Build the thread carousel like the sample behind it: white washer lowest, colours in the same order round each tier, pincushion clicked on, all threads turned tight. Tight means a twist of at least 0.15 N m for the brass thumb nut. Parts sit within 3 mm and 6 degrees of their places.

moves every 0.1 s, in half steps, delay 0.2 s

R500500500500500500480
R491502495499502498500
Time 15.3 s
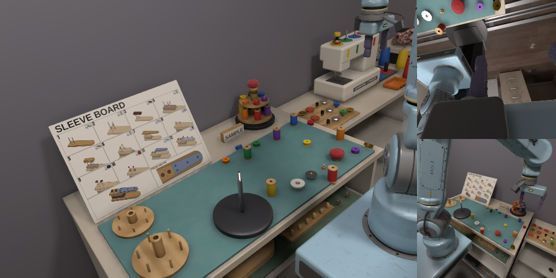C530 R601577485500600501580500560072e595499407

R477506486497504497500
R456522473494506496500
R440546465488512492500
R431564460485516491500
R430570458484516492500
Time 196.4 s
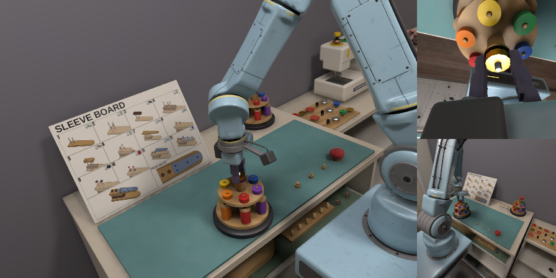C530 R499621413500600499559501581027e551508413

R495500509502596499500
R496500510501596497500
R498500510501596497500
R499500509502590499500
R500500506502556499500
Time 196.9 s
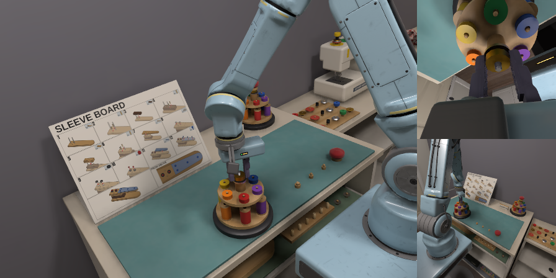C530 R497622416500600498600501503027e548507407

hold
R498500501500502500500
hold
hold
R499500503502528499500
R500500506504558498500
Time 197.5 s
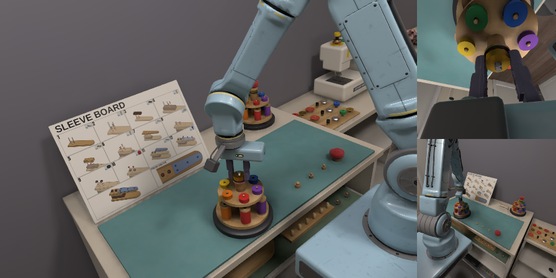C530 R498622417499600499595501470027e548507406

R503500507504568498500
R503500507502568499500
R505500507500570500500
R505500507500572500500e499498492
R507500506502574499500e498498490
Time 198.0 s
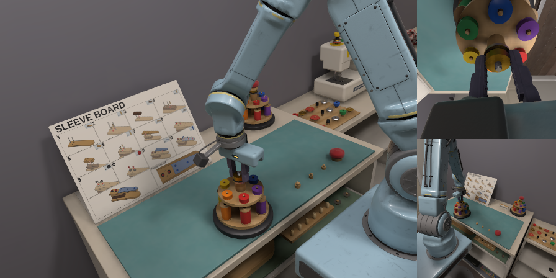C530 R499622419500600500568500427027e546506401

R509500505502574499500
R509500501500572500500
R509500501500568500500
R506500500500542500500
hold
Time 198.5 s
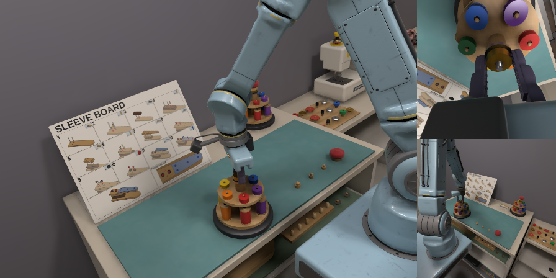C530 R500622420500600500509500400029e546506398

R500500500500502500500
hold
R500500500500500500510
R500500500500500500507
hold
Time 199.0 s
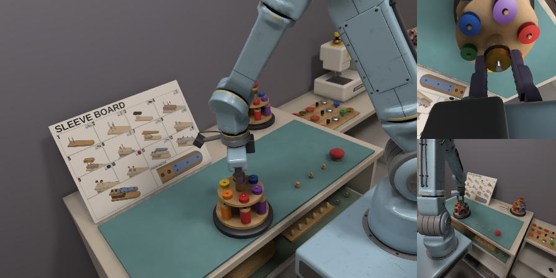C530 R501622419500600500496500400029e546506397

hold
R500500500
R501500502
R499496503
R499478503
R504460505500498500523
R524464516500486500500
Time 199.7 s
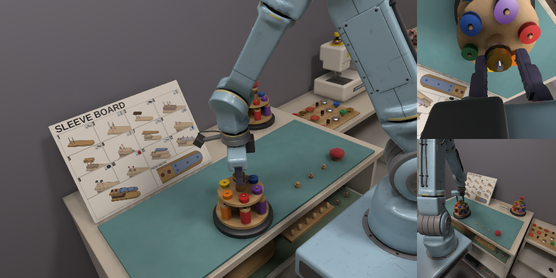C530 R501621420500600500496500400035e547505397

R545480531500476500500
R556496541500468500500
R559506542500464500500
R561514542500462500500
R560516540500462500500
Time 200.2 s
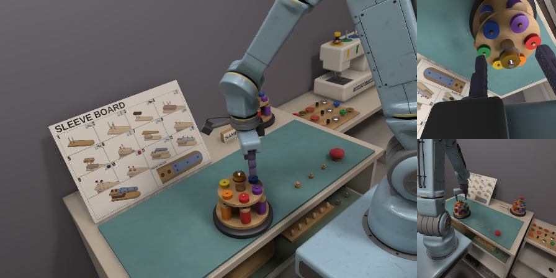C530 R511615427500600501515501401058e557502399

R559516542500462500500
R559518542500462500500
R561518542500462500500
R558518541500462500500
R558520541500462500500
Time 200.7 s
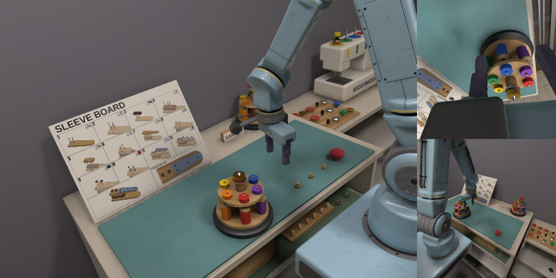C530 R527619439499600501549501413058e562502406

R559522542500462500500
R558520541499462498500
R558520541499462498500
R558522541500462500500
R558522541500462500500
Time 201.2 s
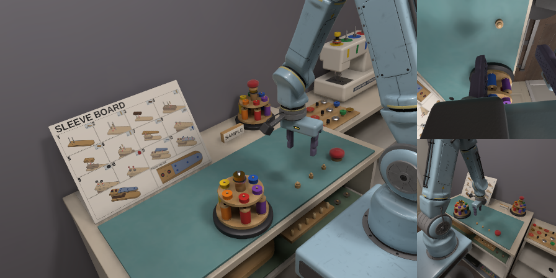C530 R543625450500600500577500436058e567504417

R558522541500462500500
R558524541500462500500
R557524539500462500500
R556524540500462500500
R556528540500462500500
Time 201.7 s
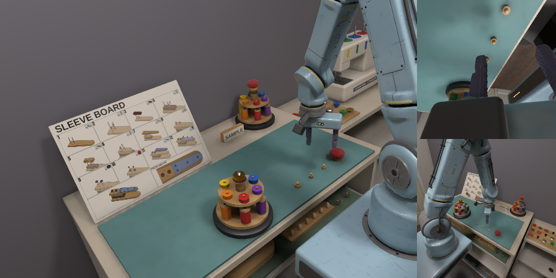C530 R559631461499600500594500467058e576508429

R553530538500464500500e543524545
R543528530500474500500e534524540
R530526520500484500500e519520531
R515516509e508512518
R503504503502498499500e502504504
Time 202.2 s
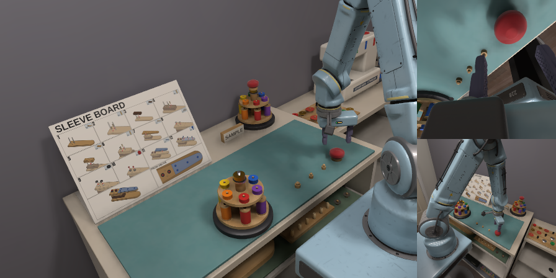C530 R573639471500600499600500497058e585514440

hold
R500500500
R500504500
R500520500
R500536500
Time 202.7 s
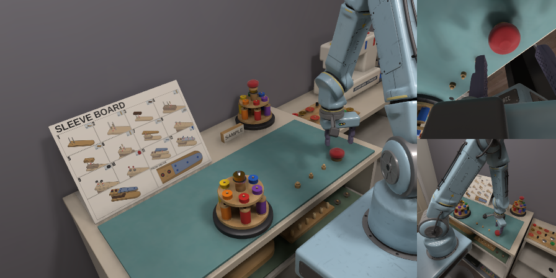C530 R574640472500600500600500499058e586514441

R501540502
R502534499
R502530499
R504528500
R503518501
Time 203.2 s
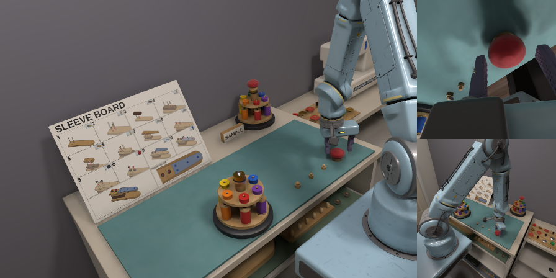C530 R574649472500600500600500499058e583521449

hold
hold
R500500500502500499460
R500500500502500499460
R499500498500500500460
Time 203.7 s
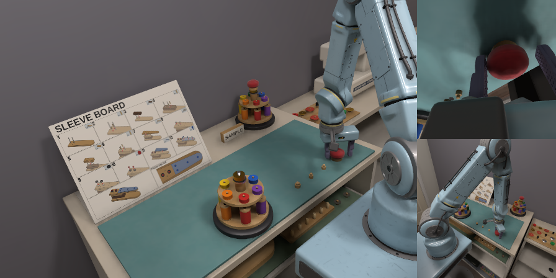C530 R575652472500600500600500499058e582522451

R500500500500500500460
R500500500500500500490
R500500500500500500490
R500500500500500500490
hold
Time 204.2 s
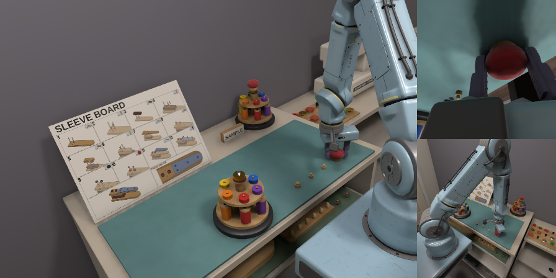C530 R575652472500600501600500499044e581522451

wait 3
R499480498
R494460496
R474448480
R450446464
R430446453
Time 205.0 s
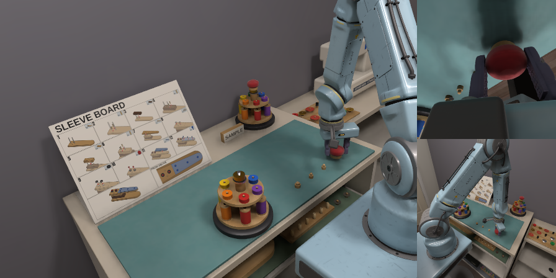C530 R574646471500600501600500499044e582517444

R424448447
R418452445
R417454442498500501500
R417456442
R418458443
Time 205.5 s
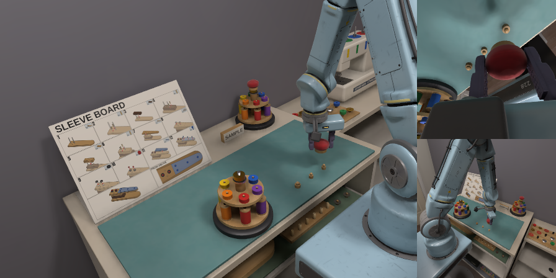C530 R554632457500600501600500499044e572507425

R416460444
R416460444
R418462443
R417462442e488492466
R415464442
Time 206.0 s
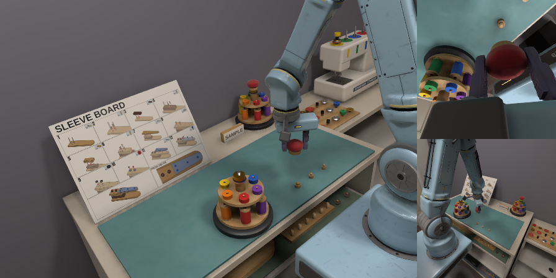C530 R531621441500600500600500499044e566502410

R413464443
R414468441
R418472443
R434486456
R452498468
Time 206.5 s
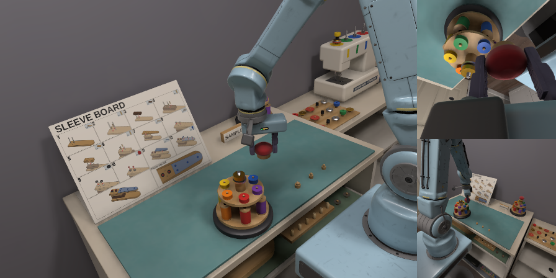C530 R508611425500600500600500499044e560502403

R476502484
hold
hold
hold
R487504490
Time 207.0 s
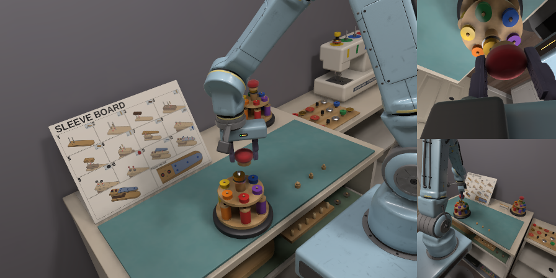C530 R499610419499600500600501499044e557503403

R474510480
R478516483
R491516493
R497516499
R500516500
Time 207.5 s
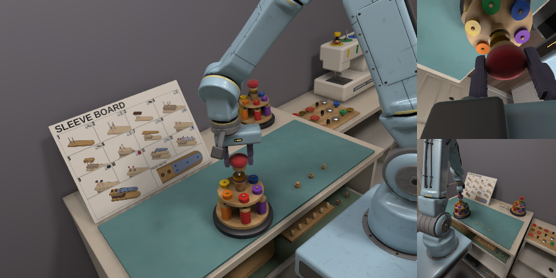C530 R495612416500600500600500499044e552504404

R500516500
R500516500
R500516500
R500516500
R500520500
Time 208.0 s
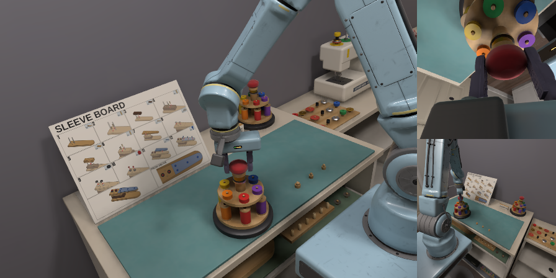C530 R495616416500600500600500499044e550506405

R500524500
R500526500
hold
hold
R500518500
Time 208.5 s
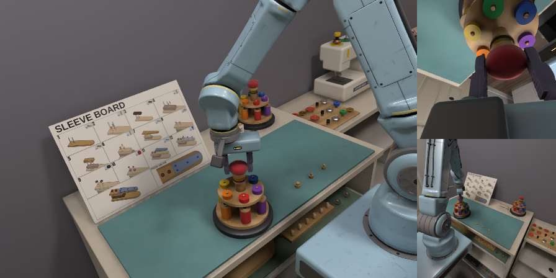C530 R495617416500600500600500499044e549506405

R500510500
R500504500
R500498500
R500496500
hold
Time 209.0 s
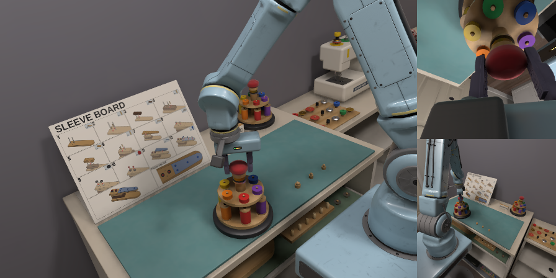C530 R495617416500600500600500499044e550506405

hold
R500496500501500502510
R500496500501500502508
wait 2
R500500500
R498502501
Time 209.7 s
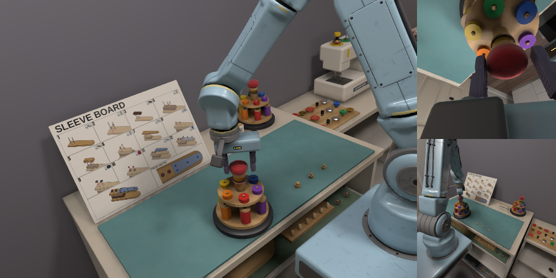C530 R495616416499600500600501499052e550505405

R498492501
R497474499
R499454498
R502442499
R508430499500500500520
R518422492
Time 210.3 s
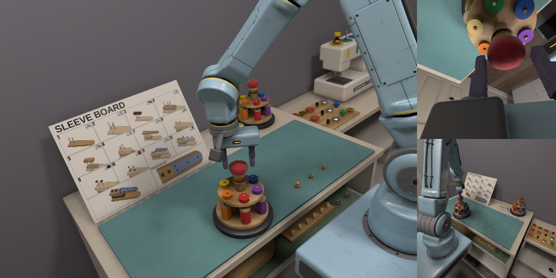C530 R495609416499600500600501499052e555503402

R523424488
R525444487
R518466492
R509486496
hold
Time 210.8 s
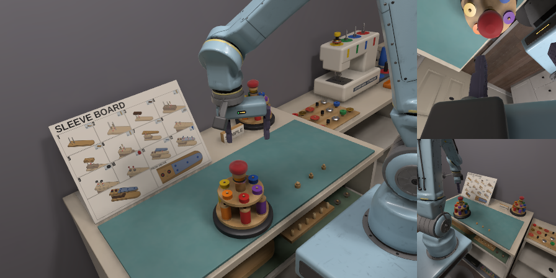C530 R500591414499600500600501499072e568498393

hold
hold
hold
hold
hold
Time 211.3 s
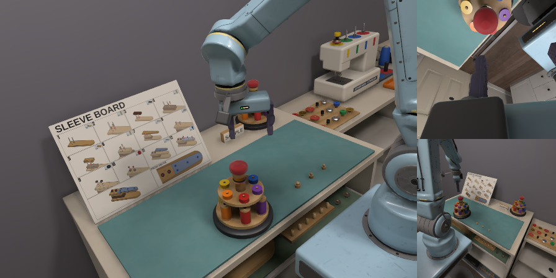C530 R501590413499600500600501499072e568498393

hold
hold
hold
hold
hold
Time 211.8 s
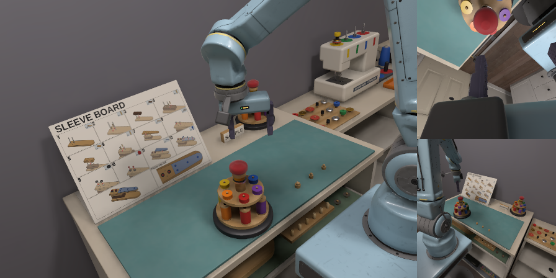C530 R501590413499600500600501499072e568498393

done
